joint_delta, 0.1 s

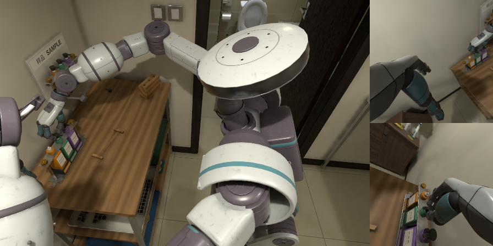R joints 125 36 -109 84 115 -36 -38, 861 -64 1007, 20 1 -98, 32 94 8, 15, tips 21 41 153, 34 77 154, 9 75 154. L joints 100 57 -30 121 73 -113 46, 607 308 1306, 0 0 -100, -100 0 0, 119, tips 21 14 152, 30 -130 154, 6 -130 154. Torso joints 453. Base. Camera 157 497 1761, 14 -70 -70, -98 -20 1

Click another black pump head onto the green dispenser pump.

R502500502500499495503486t504532487i497485495m499484493 L501500500501501499501500 B500500500
